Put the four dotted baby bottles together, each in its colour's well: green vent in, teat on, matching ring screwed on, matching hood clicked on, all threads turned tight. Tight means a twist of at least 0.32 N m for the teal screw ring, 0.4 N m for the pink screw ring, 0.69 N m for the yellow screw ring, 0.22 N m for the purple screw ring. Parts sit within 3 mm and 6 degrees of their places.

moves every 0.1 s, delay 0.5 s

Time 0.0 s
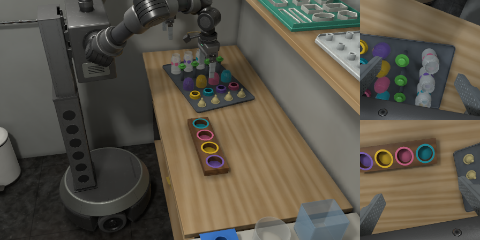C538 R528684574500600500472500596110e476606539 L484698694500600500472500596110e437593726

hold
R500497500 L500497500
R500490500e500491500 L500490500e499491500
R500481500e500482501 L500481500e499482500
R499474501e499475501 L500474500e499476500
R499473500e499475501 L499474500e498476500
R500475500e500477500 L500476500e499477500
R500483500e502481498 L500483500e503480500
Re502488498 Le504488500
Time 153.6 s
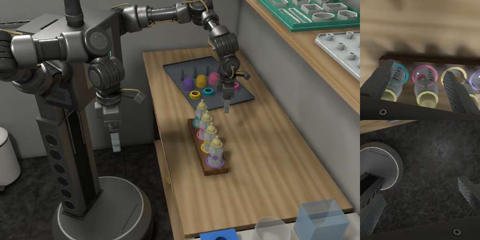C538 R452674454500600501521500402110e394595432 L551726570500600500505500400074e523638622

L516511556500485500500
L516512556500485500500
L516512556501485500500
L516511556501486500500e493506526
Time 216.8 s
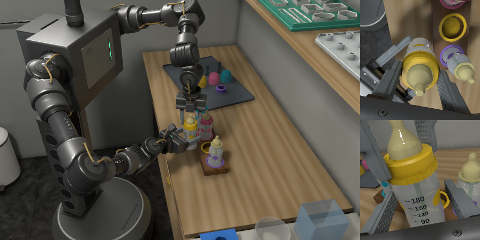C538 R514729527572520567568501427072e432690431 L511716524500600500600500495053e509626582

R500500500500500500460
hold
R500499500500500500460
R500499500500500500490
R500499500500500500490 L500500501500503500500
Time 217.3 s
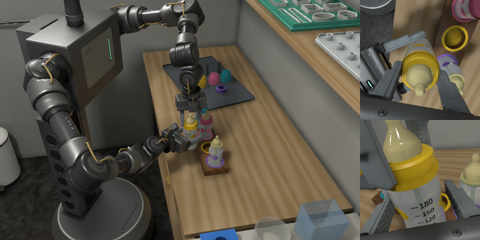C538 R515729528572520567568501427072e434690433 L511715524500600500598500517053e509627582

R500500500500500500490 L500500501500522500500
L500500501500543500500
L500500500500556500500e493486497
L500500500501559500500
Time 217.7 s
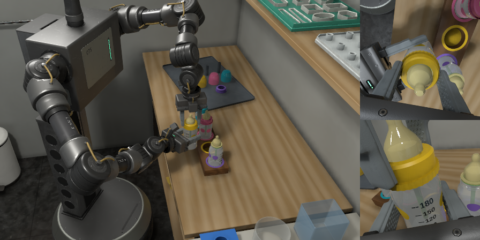C538 R515730528572520567568501427055e434690433 L511715524500600500598500517053e509627583

L499500500501559500500
L499500500500559500500
L500500501500559500500e490485496
L500500501500559500500
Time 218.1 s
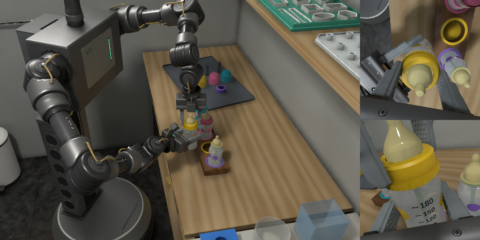C538 R515730528572520566568500426055e434690433 L511715524500600500599500489053e508625583

L500500500500560500500
L500500500500559500500e495495497
L500500500500559500500e499500499
L500500500500560500500e502503500
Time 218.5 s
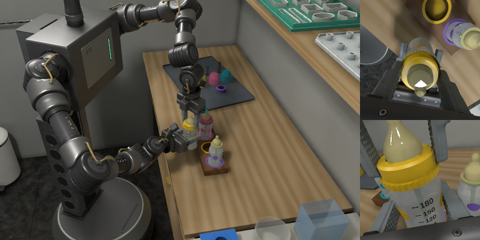C538 R515730528572520567568501426055e434690433 L511716524500600500560500420053e505620581

L500500500500560500500
L500500500500560500500e500501499
L499500500500560500500e500501500
L499500500500559500500e501502500
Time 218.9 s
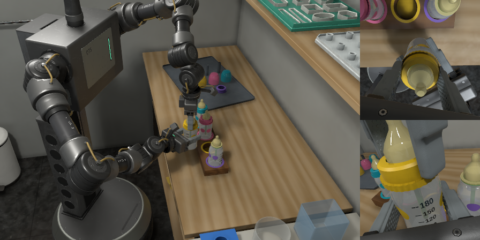C538 R515729528572520566568501426055e434690433 L511716524500600500484500401053e502615579

L500500500500559500500e501501500
L500500500500559500500e500500500
L500500500500560500500e500500500
L500500500500559500500e500500500
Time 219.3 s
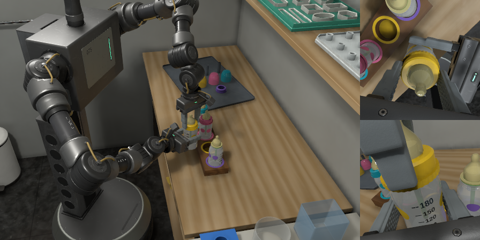C538 R515729528572520567568501426055e434690433 L511716524500600500417500445053e502615579

L499500500500550500500
L498500500500541501500e499499500
L499500500500537501500e502502501
L499500501500534501500
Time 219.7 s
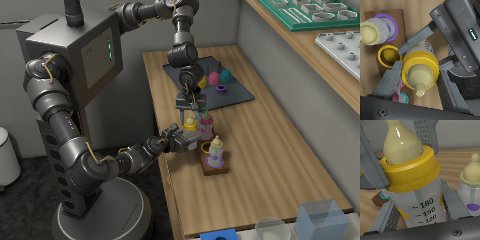C538 R515730528572520567568501426055e434690433 L511716524500600500402500522053e502616579

L500501501500524500500
hold
L499500500
L499500500500503500500
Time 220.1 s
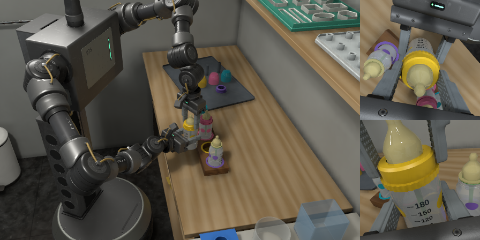C538 R515730528574520565566501425055e433691433 L511716524501600500437500577053e502615579

hold
hold
R500499501500497500534
hold
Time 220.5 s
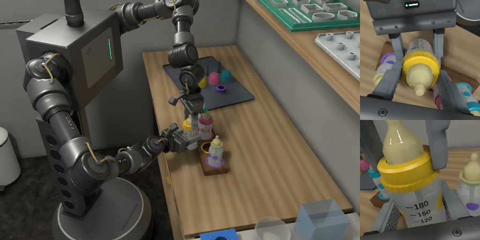C538 R515730528573520565566500425054e434691434 L511716524500600500462500593052e502615579

hold
hold
hold
hold
R493499495 L500499500500488500500
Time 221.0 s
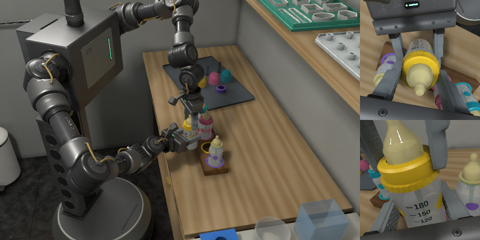C538 R515730528574520565566500425054e433691434 L511716524500600500462500593052e502615579

R483496487 L500499500500466500500
R474493478 L500500500500448500500
R468492473e468486478 L500500500500442499500
R467492474 L502499501500451499500
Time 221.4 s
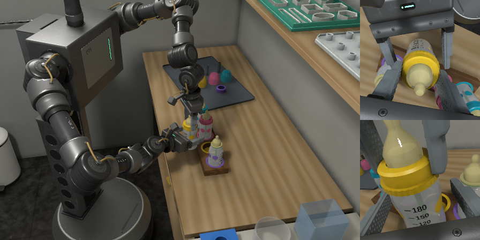C538 R515729528572520566568500426088e434690433 L511716524500600500465500594052e502615579

R470493482500500500500 L506496504500470500500
R472496490 L511498506500480500500
R470499497 L515503509500476500500
R472500500 L516507509500469500500
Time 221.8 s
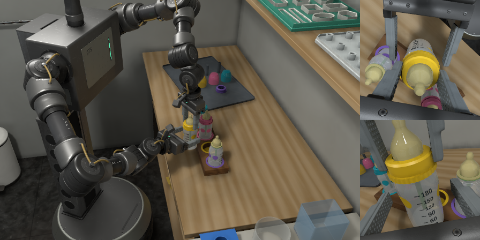C538 R510728523572520567568500427088e428688429 L511716524500600500432500573052e504618580

R477500501 L516507509500465500500
R486500500 L515507508500464500500
R494500500 L514507508500464500500
L514507508500464499500
